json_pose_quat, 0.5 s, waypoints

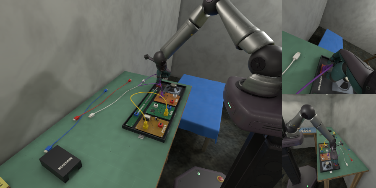R 468 -362 50, 13 -7 -99, -33 -94 3, 16, tips 14 25 124, 15 68 126, 7 44 73, -10 41 63, -22 40 58. Base. Camera 362 635 557, 19 -82 -53, -97 -25 4
{"arm": {"position": [0.468, -0.362, 0.050], "rotation": [0.025, 0.983, -0.167, 0.068], "gripper": 0.016, "thumb": [0.014, 0.025, 0.124], "index": [0.015, 0.068, 0.126], "middle": [0.007, 0.044, 0.073], "ring": [-0.010, 0.041, 0.063], "little": [-0.022, 0.040, 0.058]}, "base": [0.000, 0.000, 0.000]}

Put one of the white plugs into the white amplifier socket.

{"arm": {"position": [0.456, -0.340, 0.111], "ring": [-0.010, 0.040, 0.066], "little": [-0.022, 0.039, 0.059]}}
